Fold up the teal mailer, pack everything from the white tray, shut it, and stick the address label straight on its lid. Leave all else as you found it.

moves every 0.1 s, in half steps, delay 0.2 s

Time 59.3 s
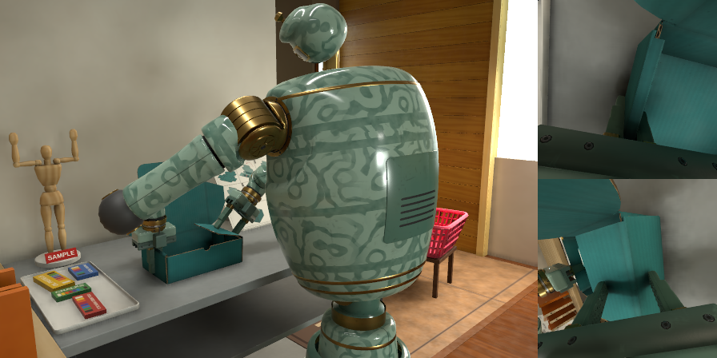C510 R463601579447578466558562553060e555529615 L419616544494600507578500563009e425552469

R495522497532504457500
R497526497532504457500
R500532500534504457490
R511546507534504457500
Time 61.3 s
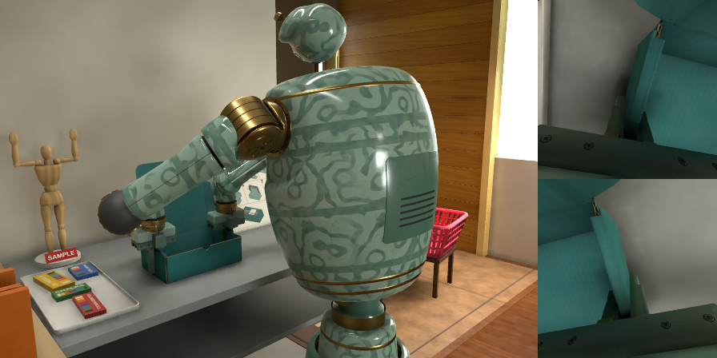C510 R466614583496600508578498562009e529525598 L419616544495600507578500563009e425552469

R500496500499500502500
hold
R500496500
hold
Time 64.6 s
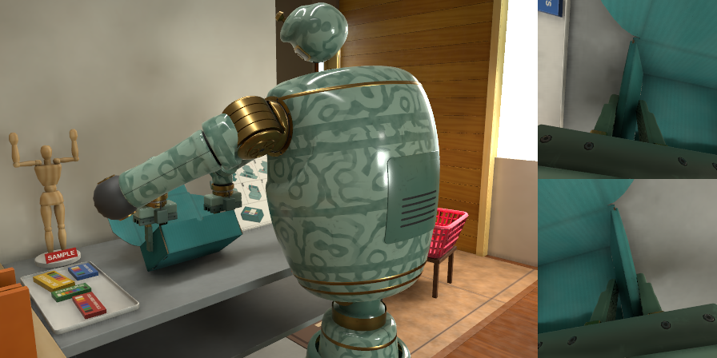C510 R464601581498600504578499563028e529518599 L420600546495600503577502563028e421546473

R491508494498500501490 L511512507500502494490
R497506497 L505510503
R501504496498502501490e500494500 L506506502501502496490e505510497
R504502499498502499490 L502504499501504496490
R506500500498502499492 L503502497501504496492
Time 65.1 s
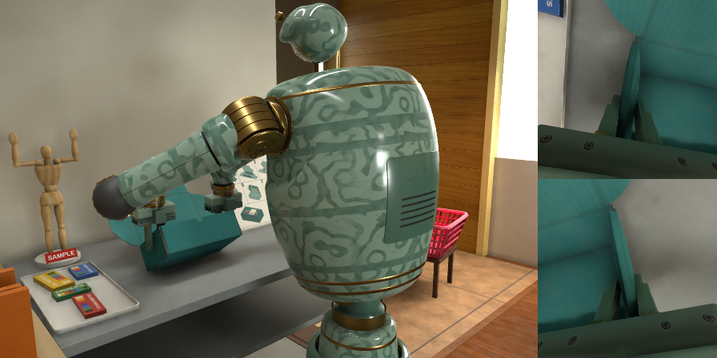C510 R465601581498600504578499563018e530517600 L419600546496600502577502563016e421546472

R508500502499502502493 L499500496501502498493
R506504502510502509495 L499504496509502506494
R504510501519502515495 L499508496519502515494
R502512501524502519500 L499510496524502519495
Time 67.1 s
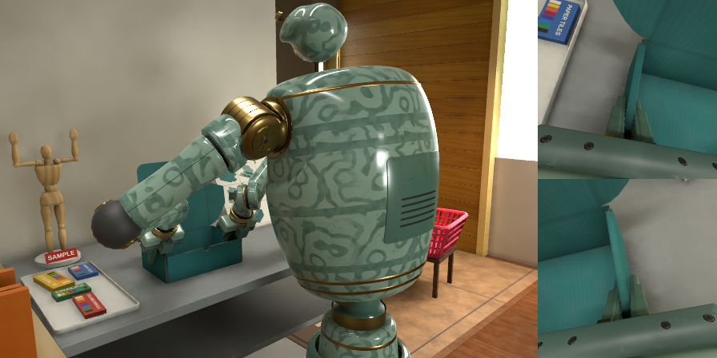C510 R466611582464581546578500562009e529525598 L417609546463581546578500562009e429554450

R498526506e512532503 L493534502
R498526508e512530503 L493534502
R496528507e510530501 L493532502
Re508524500 L493528502
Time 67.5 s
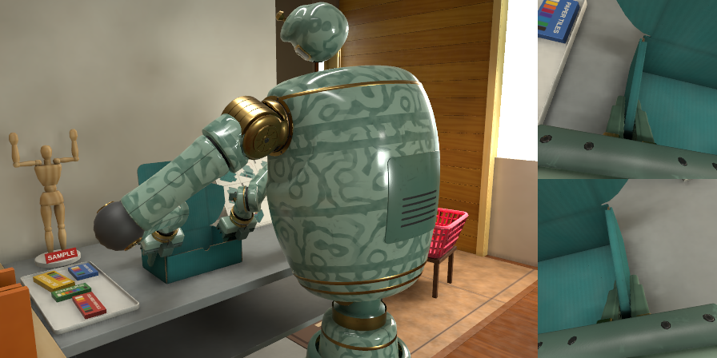C510 R466612582463581546578500562010e530528598 L417611546463580546578501562009e429554451

hold
hold
hold
hold
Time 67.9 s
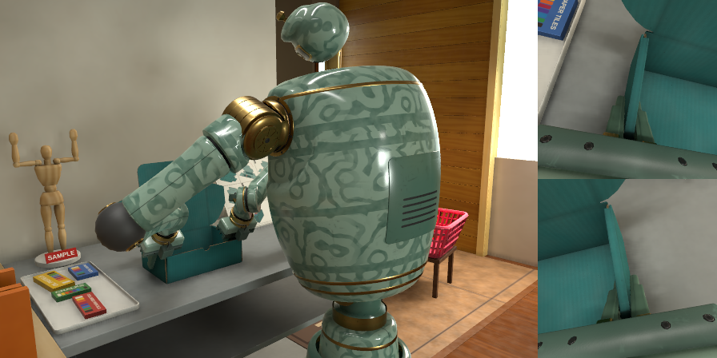C510 R466612582464581546578500562010e532531599 L417612546463581546578500562009e430555451

R497524510500500500517 L493524502500500500517
hold
hold
R495518509 L493518504
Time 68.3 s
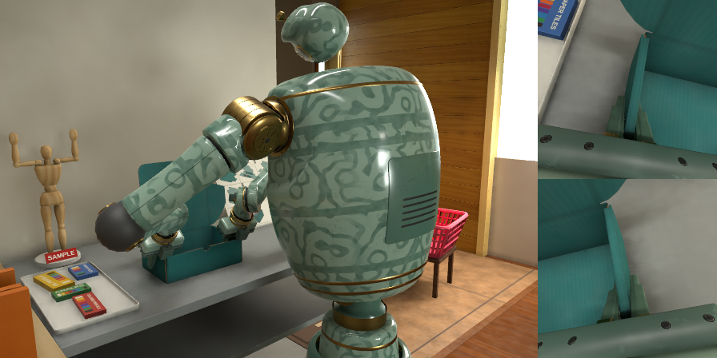C510 R466613582464582545578500562027e532531599 L417613546464581546578500562027e429555451

hold
R498510508 L493510502
R500502506 L496502501
R501496504 L496494499
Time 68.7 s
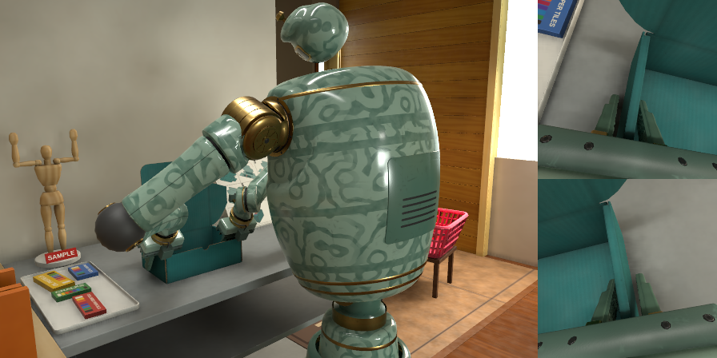C510 R466613582464582544578501562027e532531599 L417613546464582545578500562026e429555451

R502490501 L498488499
R502490499 L500490500
hold
hold
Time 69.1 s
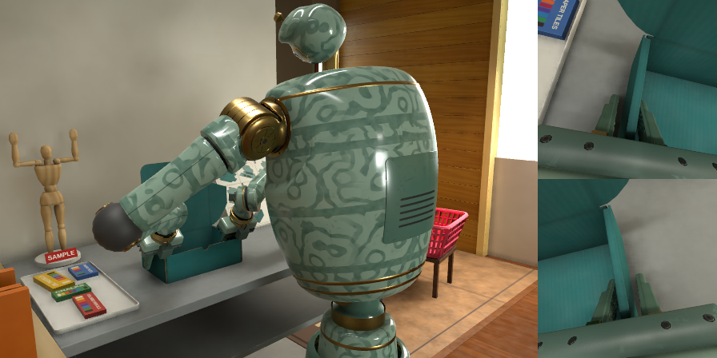C510 R466612582464581545578500562027e532530600 L417611546464581546578500562026e429554450

hold
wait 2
R502502501
hold
hold
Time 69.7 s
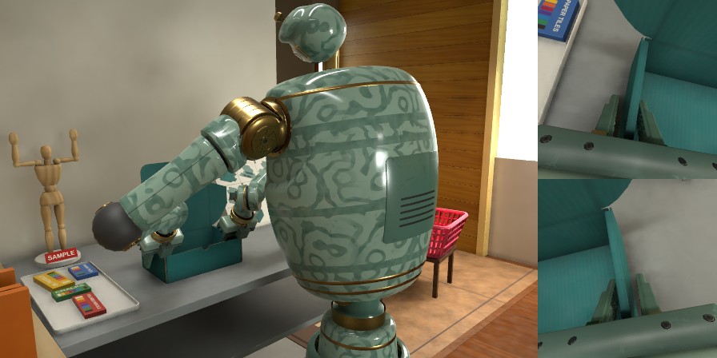C510 R466611582464581546578500562027e532530600 L417611546463581546578500562026e429554450

hold
R501468498481500485500 L501468496481500485500
R502436499464502472500 L505434491464500472500
R502420499457502468500 L506420491455502465500
R507422498455500467500 L507426489454502465500
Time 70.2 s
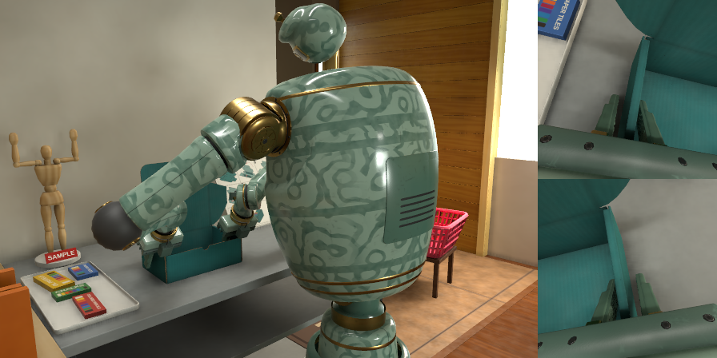C510 R466607582470587539579500562027e533524603 L417606545469587539578500563026e426550454

R514432502453500467500 L496434482454502465500
R521446506455500467500 L489446478457502468500
R516470502472498480500 L492468485473502478500
R506488500489498493500
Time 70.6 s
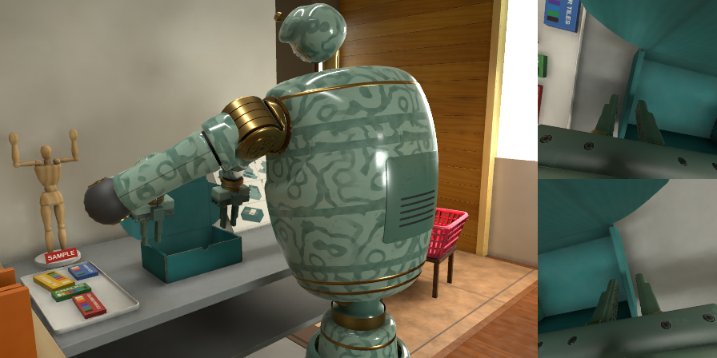C510 R469592583493599509579500561027e536516606 L417592542493599508579500562026e419541467

hold
hold
L500498500
R502498501
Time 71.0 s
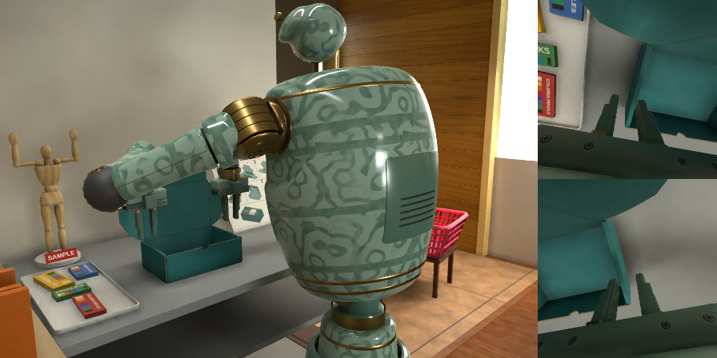C510 R470590583500600500579500561027e537516607 L416589541500600500579500561026e419540469

Re499498504 L501498498e496502501
R501496498e498502508 Le492506500
Re497506510 L500498500e489510501
Re497508512 L500496500e487512503
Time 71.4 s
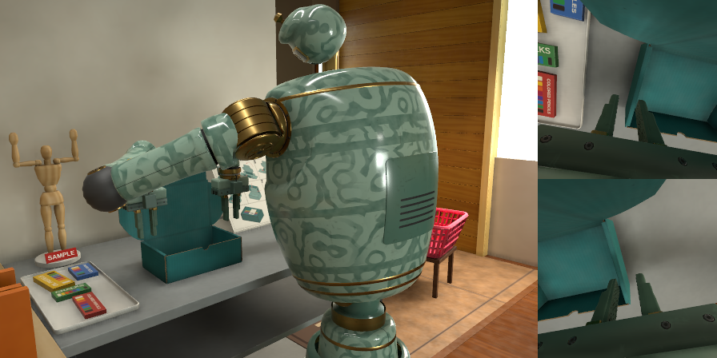C510 R470589583499600500579500561027e536516607 L416589541500600500579500561026e418540469

Re496510514 L502496499e485516502
Re496512515 Le484518504
Re496512515 Le484518504
Re496514515 Le484516506
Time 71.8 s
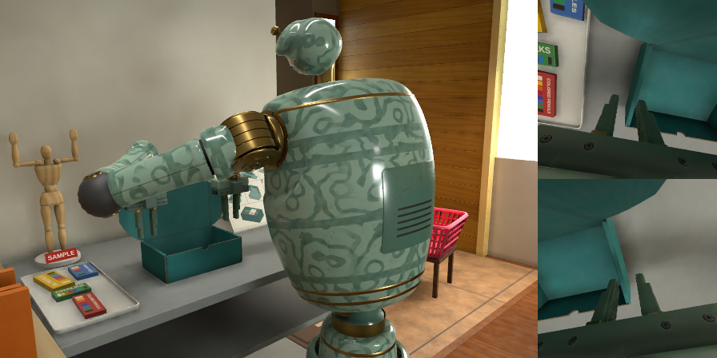C510 R470589583499600500579500561027e536518610 L416589541500600501579500561026e415544469

R502498499e496514515 Le482516506
Re496514515 Le484518506
Re494514513 Le484520506
Re494512513 L501500498e486516507
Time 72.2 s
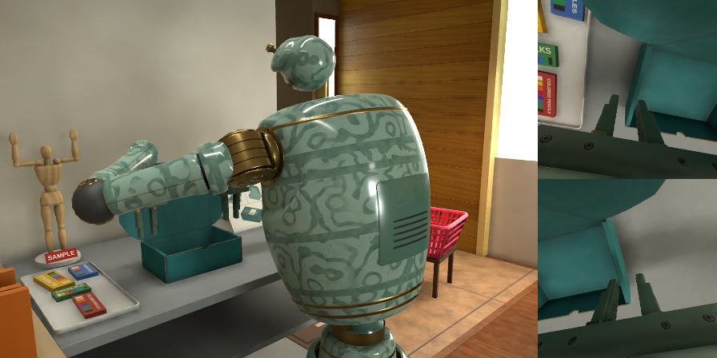C510 R470589583499600500579500561027e535521614 L416589541500600501579500561026e411548470

R500500500e495512511 L502502499e486514507
Re495510509 Le490512506
R502502499e497508505 Le493510504
R502502499e497506503 L501500498
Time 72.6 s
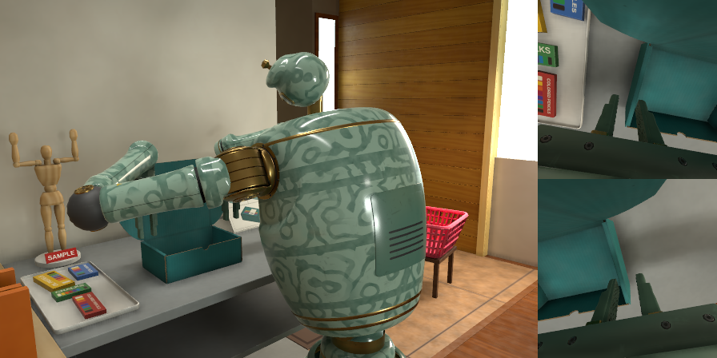C510 R470589583499600500579500561027e534524616 L416589541500600501579500561026e408551471

Re496504501
hold
hold
hold
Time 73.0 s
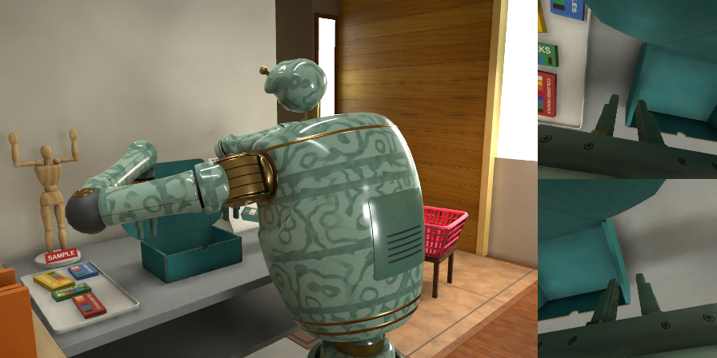C510 R470589583500600500579500561027e534524617 L416589541500600501579500561026e408552471

R534490528511490511540 L456506463500496500500
R567480557523482523540 L411512429500490500500
R583474568528478528540 L392514417500488500500
R581474567528476526513 L386520424500490500540
R579476567528476526500e629514537 L379528441499490502540
